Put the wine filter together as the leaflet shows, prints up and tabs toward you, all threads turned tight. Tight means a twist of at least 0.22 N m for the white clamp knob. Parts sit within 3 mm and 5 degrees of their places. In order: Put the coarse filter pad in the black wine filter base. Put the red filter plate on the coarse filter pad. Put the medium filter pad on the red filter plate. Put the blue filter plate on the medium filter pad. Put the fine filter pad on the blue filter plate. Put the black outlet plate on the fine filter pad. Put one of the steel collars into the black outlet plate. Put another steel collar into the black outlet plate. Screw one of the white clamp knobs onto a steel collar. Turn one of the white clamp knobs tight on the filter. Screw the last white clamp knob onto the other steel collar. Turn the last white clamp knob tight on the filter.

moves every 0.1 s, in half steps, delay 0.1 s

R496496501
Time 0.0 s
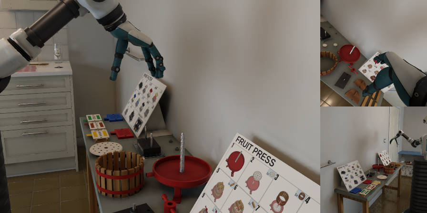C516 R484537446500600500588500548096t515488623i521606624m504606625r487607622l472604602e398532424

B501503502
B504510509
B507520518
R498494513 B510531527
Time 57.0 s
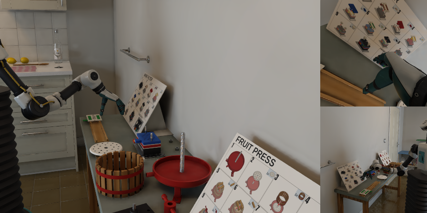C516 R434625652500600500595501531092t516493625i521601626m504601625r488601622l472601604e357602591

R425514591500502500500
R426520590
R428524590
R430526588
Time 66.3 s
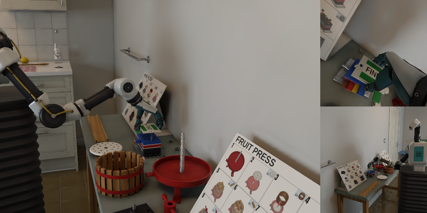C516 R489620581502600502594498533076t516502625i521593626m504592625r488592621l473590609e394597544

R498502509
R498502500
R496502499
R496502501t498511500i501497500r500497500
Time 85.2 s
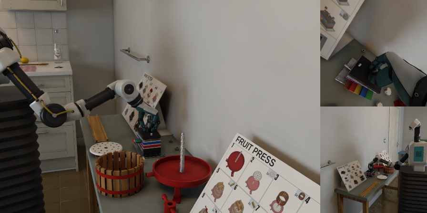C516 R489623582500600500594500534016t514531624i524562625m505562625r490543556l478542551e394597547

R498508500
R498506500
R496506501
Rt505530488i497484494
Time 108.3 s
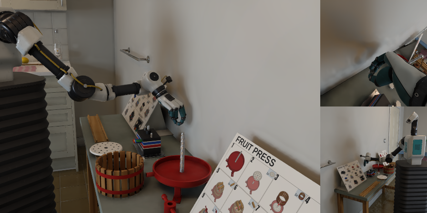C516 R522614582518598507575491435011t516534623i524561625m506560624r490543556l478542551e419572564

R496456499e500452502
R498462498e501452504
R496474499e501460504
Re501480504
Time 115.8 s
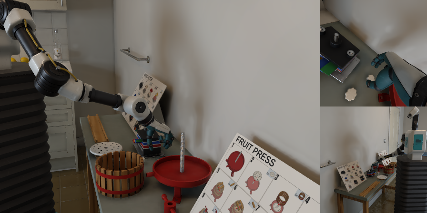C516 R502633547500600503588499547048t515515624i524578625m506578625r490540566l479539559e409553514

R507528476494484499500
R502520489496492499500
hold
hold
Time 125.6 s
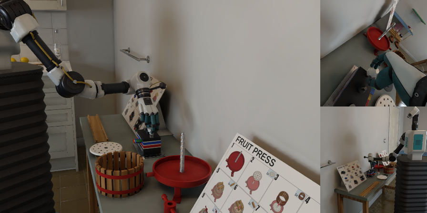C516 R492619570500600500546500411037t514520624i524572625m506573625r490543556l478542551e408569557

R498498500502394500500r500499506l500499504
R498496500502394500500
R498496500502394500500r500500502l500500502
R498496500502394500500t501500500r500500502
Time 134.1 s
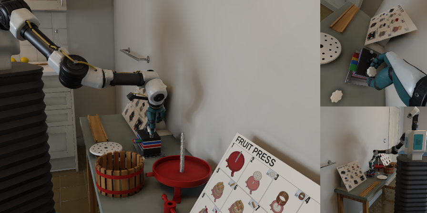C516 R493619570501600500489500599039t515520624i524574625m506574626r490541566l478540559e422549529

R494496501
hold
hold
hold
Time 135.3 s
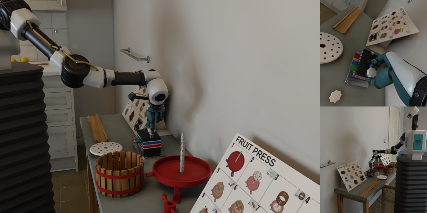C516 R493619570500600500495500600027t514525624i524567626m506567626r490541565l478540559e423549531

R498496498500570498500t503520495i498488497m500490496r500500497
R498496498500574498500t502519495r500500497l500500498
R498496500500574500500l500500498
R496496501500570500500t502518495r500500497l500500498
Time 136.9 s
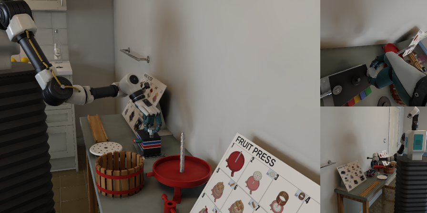C516 R492620570500600500578500438026t515526624i524567626m506566625r490543556l478542551e402571541

R500496500500612500500
R500496500500610500500
R498494500498598500500
R498494500498578500500
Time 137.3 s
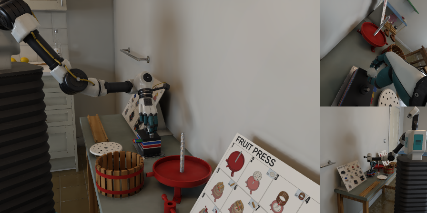C516 R492620570500600500505500400026t514525624i524566625m506566625r490543556l478542551e415563568

R498496500500562500500
R500496500500556500500
R498494500500544500500
R498494500500524500500
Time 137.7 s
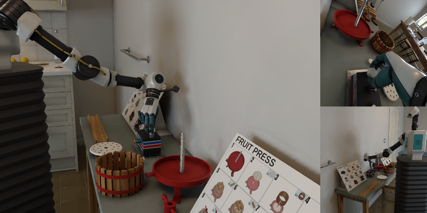C516 R492620570500600499469499405026t513526624i524566625m506567625r490543556l478542551e422554576

hold
hold
hold
R498496498502486500500t503511497i499494498m500495498
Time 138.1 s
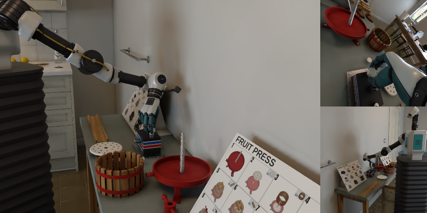C516 R492620570500600499463499407026t513526624i524566625m506567625r490543556l478542551e426548579

R498496500502470500500t500501500i500499500m500499500
R498496498502448500500t500498500i500502500m500502500
R498496498502430500500t499496500i500504500m500504500
R498496498500412500500t500493500i500506500m500507500r500499502l500499501
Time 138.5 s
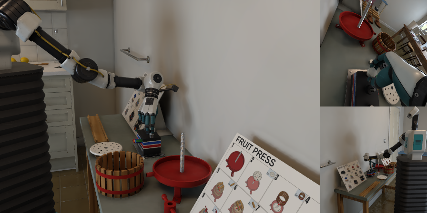C516 R492619570500600500487500401030t514524624i524568626m506569626r490543556l478542551e420556574

R498498500500398500500t501495500m500506500l501498503
R496498499500386500500t501498500m500503500r500498506l501497504
R496496499502382500500t501500500r500499504l501499505
R498496498502382500500i499500500
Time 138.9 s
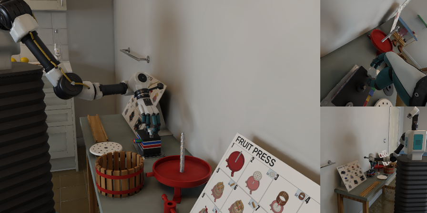C516 R492619570500600499555500417040t514519624i524574626m506574626r490541560l479539555e407569557

R498498500502380500500r500500502l500500503
R498498500502382500500r500500502
R498496500502382500500r500500502l500500502
R498496502502390500500r500500502
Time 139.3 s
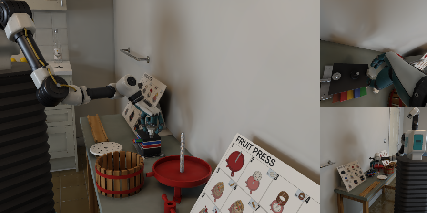C516 R492619570500600499599500484040t514519624i523574626m506574626r490541563l478539558e401569531

R498496502502400500500r500500502
R500496502502410500500
R500496500502422502500r500500501
R502496500502428502500
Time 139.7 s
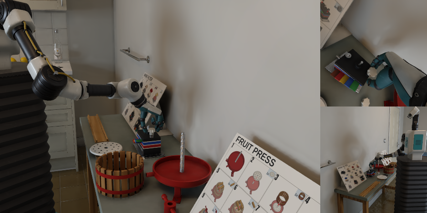C516 R492619570500600499583501556040t514519624i523574626m506574626r490541565l478539559e406554513

R500496500502432502500
R502496500502434502500
R500496500502434502500
R500494502502434500500
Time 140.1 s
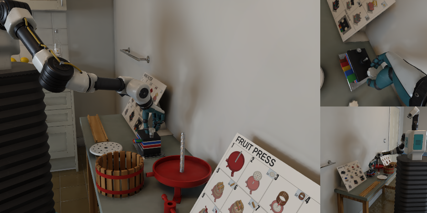C516 R492620570500600499548501588040t514519624i523574626m506574626r490541565l478539559e413548514

R500494502500432500500
R500496500500424500500
R498496502500418500500
R497494505500430500500
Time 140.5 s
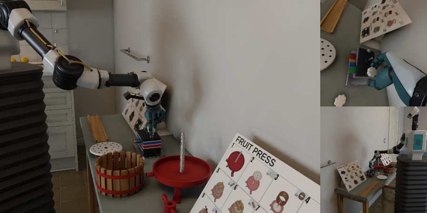C516 R493620569500600500507500600040t514519624i523574626m506574626r490541565l478539559e419549522

R495494505500460502500
hold
hold
hold
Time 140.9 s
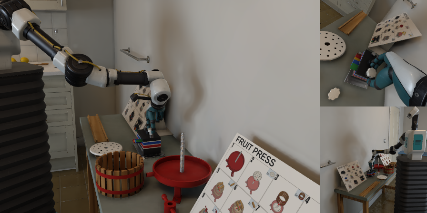C516 R493619570500600500482500598040t514519624i523574626m506574626r490541565l478539559e425549535

hold
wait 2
R496498499
hold
R496496499
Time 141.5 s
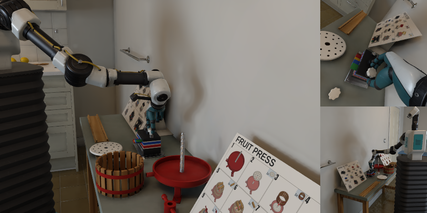C516 R492620570500600500482500598040t514519624i523574626m506574626r490541565l478539559e425549535

hold
hold
Rt501511500i500488500m500488500
R498496500500504498500t501512500i500487500m500487500
R498496500500508498500t500512500i500487499m500487499
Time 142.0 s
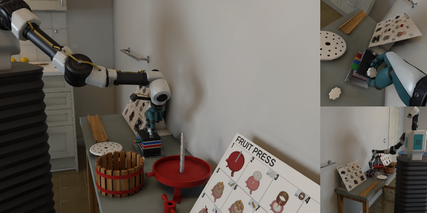C516 R492620570500600500482500598036t515521625i523572626m506572626r490541565l478539559e425549534

R498496498500516500500t500503499i500496499m500498498
R497498496500528500500t501511496i499494497m500495496r500500498l501500499
R497498496500544500500t502519494i498492497m499492496r500500497l501500497
R497496496500558500500t503519494i498490496m499491496
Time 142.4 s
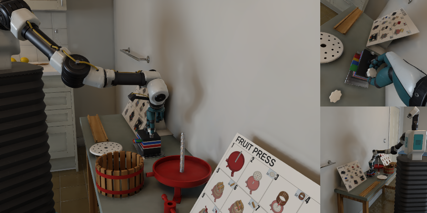C516 R493620570500600500493500600027t514525625i525566626m506567626r490541565l479539559e422549530

R498494498500568500500i498489497r500500497
R498496498500572498500r500500497l500500498
R498496498500572498500t503516496i498488497l500500498
R498496500500570500500r500500497l500500498
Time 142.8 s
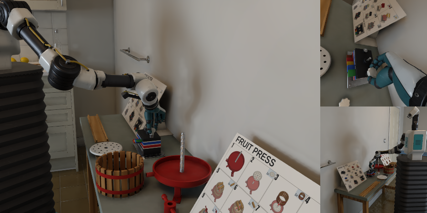C516 R492620570500600500535500594026t515527624i524567626m506567625r490541561l479540556e415548517

R498496500500568500500l500501498
R498494500500568498500
R496494501500570498500t502517495r500501498l500501498
R498496500500572498500
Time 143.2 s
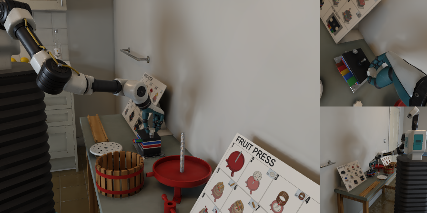C516 R492620570500600500575500567026t515526624i524567626m506567625r490540559l479540553e408552512

R498496500500582500500
R498496500500594500500r499501499l500501499
R498496500498606500500
R498496500498612500500
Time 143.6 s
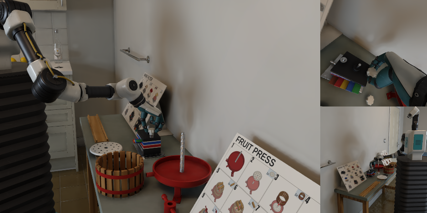C516 R492620570500600501599500517026t515526624i525567626m506567625r490541557l478541552e402562519

R498496500498612500500r500501499l500500499
R498496500498610498500
R498496500498610500500
R498496500498612500500t501518495m501493498
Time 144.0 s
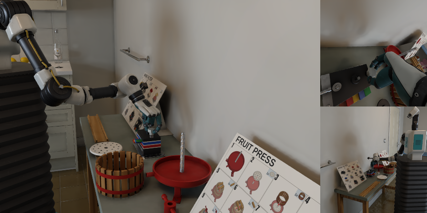C516 R492620570500600501577500436026t516525624i524566626m506566625r490543556l478542551e403571548

R498494500498612500500
R498494500498610500500
R498494500500596500500
R498494498500574500500
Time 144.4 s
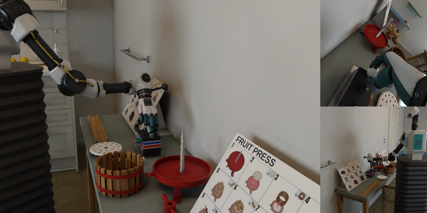C516 R492620570500600500510500400026t514525624i524566626m507567625r490543556l478542551e415562568

R498494498500560500500
R498494498500554500500t504518495
R498494498500542500500
R498494498500522500500
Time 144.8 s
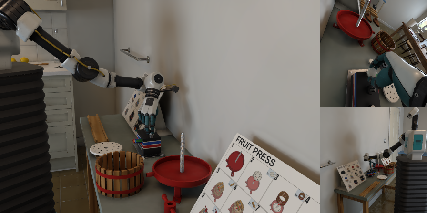C516 R492620570500600500472500404026t513525624i524566626m507567625r490543556l478542551e422553576

hold
Rt505518495
hold
R498494498500496498500t504514497i498492498m500494498
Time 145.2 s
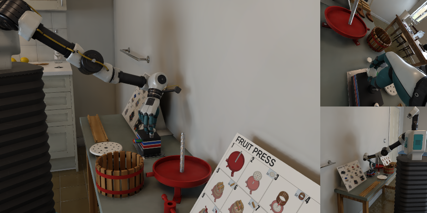C516 R492620570500600500463500407026t514525624i524566626m507567625r490543556l478542551e426548579

R498494498500486498500t501505499i499497499m500498499
R498494498500470500500t499499500i500501500m500501500
R498496498500448500500t499497500i500503500m500503500
R498496498502428500500t499495500i500505500m500505500
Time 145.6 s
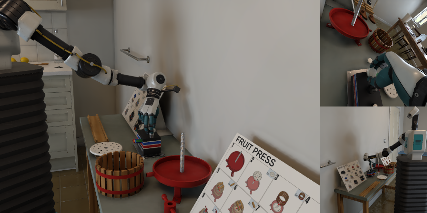C516 R492620570500600500471500404028t514524624i524567626m507567625r490543556l478542551e423553576

R494498499502408500500t500494500i500508500m500507500r500500503l501499504
R496496499500394500500t501496500i500505500m500505500r500499504l500499503
R496498499500386498500t501500500m500502500r500498507l501498506
R496496501500384498500t501501500r500499504l500500503
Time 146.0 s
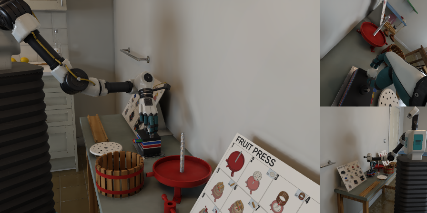C516 R493620570500600500530500405041t514518624i524574626m507574626r490542558l478541553e410567561

R496496501500382500500r500501504l500500503
R498496500500380500500r500500502l500500502
R500498500502380500500r500500502
R498498500502382500500
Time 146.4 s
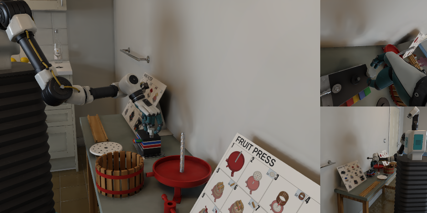C516 R492619570500600499590500457040t515519624i524574626m507574625r490542564l478540557e401570537

R498496500502392500500r500499501l501500501
R498496502502404502500r500499501
R500496502502414502500
R500496502502424502500r500500501l500499501
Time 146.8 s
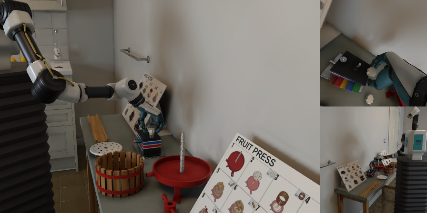C516 R492620570500600499595500531040t515519624i524574626m507574625r490541565l479540559e403559517

R502496500502432500500
R500496498502434502500
R502496498502434502500
R502496500502434502500
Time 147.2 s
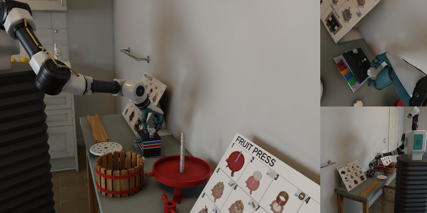C516 R492620570500600499563501578040t515519624i524574626m507574625r490540566l478539560e411549513

R500496502500434500500
R498494502500430500500
R498494502500424500500
R500496502500420500500
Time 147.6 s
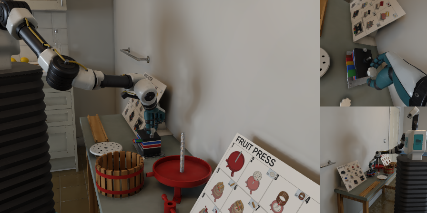C516 R492620569500600499521500598040t515519624i524574626m507574625r490540566l478539560e419549522

R496496503500428500500
R495496503500456502500
hold
R496496499
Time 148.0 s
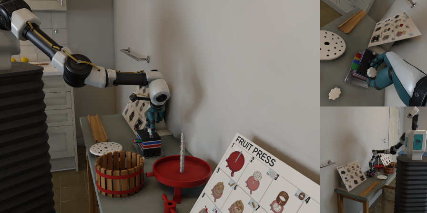C516 R493620570500600501480499598040t515519624i524574626m507574625r490540566l478539560e425549535

hold
Rt500503500i499495500m500496500
R496496501500502500500t500512500i499486500m500488500
R496496501500504500500i500486500m500488500
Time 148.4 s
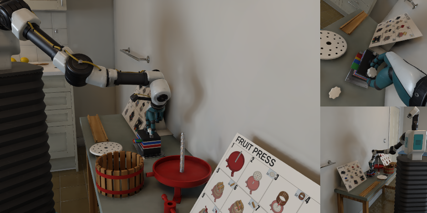C516 R492620570500600500480500598039t515520624i524573626m507573625r490540566l478539560e425549535

R498496500500508500500t500511500i500496499
R498496498500514498500t501505498i499496498m499498498
R497498496500526498500t502512496i498493497m499495496r500500497l501501498
R498498498500540500500t502518494i498488497m499491495
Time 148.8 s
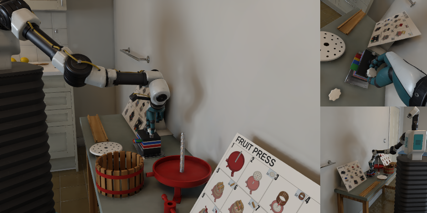C516 R492619570500600500486500599028t514525625i524567626m507567627r490540566l478539560e424549533

R498496498498556500500r500500497l501500497
R498496498498568500500i498488497r500500497l501500497
R498496498500574498500r500500497
R498496498500574498500r500500497l500500498
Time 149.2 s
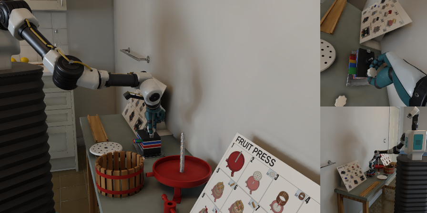C516 R492620570499600499527501596026t514526624i524567626m506567625r490540562l479539556e416549517

R498496498500572498500r500500497l500500498
R498496498500570498500
R498496498500568498500r500501497l500501498
R498496498500568498500
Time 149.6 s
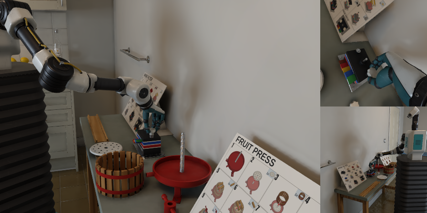C516 R492620570500600500565500576026t514526624i524567626m506567625r490540559l479540554e410550512

R498496498500570500500
R498496498500576500500r499501499l500501499
R498496498498590500500
R498496498498602498500
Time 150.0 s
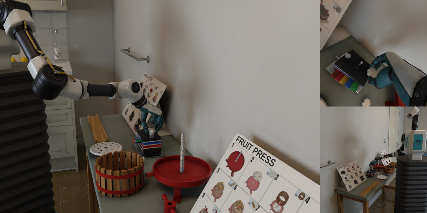C516 R492620570499600501595500530026t515526624i524567626m506567625r490541557l478541552e402561518

R498496498498610498500i498488496r500501499l500501499
R498496498498612500500
R498496498498612500500
R498496498498612500500
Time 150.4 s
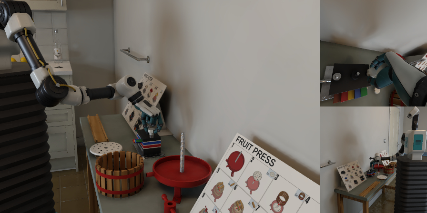C516 R492620570500600501594500466026t515526624i524567626m506567625r490542556l478542551e400569533

R498496498498610500500
R498496500498608500500
R496496501498610500500
R496494501498602500500t502519495i498490497m500493498r500501500
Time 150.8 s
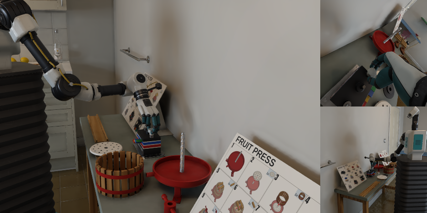C516 R493620570500600501543500410026t515525624i524566625m506566625r490542556l478542551e408569557

R496494499498582500500
R496494499500564500500
R496496499500554500500
R496494499500546500500
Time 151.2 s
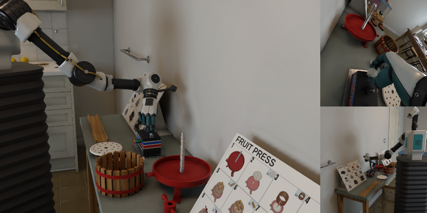C516 R493620570500600500480500402026t514525624i524566625m506566625r490543556l478542551e422555575

R496494501500528500500
hold
hold
R496494499500486500500t503516496i499490498m500493498
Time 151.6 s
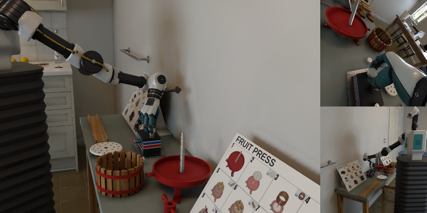C516 R493620570500600500463500407026t514525624i524566625m506567625r490543556l478542551e425549579

R496496499500470500500t501508498i499496499m500497499
R496496499500448500500t499500500i500501500m500501500
R496496499500430500500t499497500i500503500m500503500
R496496499500410500500t499496500i500504500m500505500
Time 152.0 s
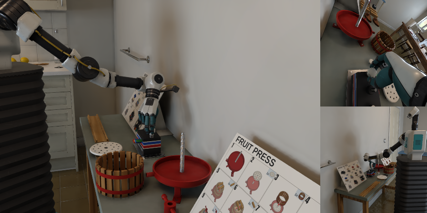C516 R493620570500600500482500402028t515525624i524567626m506567625r490543556l478542551e420557574

R498496498502396500500t500495500i500506500m500507500r500499502l500499501
R498496498502388500500t501497500m500505500r500498506l501498505
R498496498500386498500m500502500r500499504l500499503
R498498500500384498500r500497504l501498505
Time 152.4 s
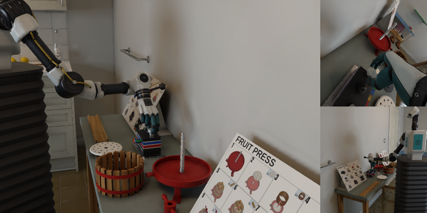C516 R492620570499600500557500418039t514519624i524573626m506574625r490542560l478540554e404571550

R498496500502382500500r500498504l500499504
R498496500502382500500
R498496500502384500500
R500496502502392500500r500500502l501500501
